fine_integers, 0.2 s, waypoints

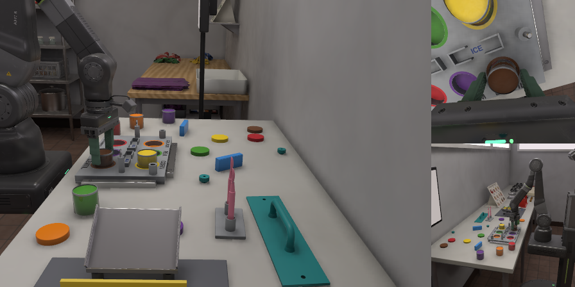R 315 -62 910, 0 0 -100, -26 -97 0, 61. Base. Camera 558 -970 1268, 6 94 -33, 100 -5 4
31528,-6163,90966,-31138,4090,23,6076,0,0,0

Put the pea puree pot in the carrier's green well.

31533,-6602,93079,-31136,4089,3,6076,4,0,0
